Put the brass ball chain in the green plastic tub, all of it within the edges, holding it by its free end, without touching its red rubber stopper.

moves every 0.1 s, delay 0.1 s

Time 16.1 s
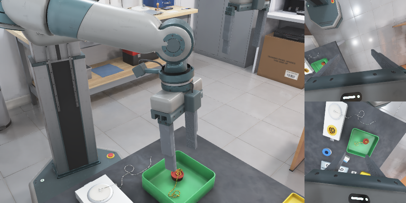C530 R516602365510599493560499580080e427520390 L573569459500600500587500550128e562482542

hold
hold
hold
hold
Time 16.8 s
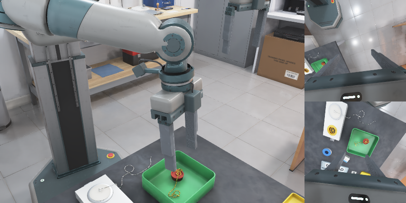C530 R516602365510599494560499580080e427520390 L573569459500600500587500550128e562482542

done
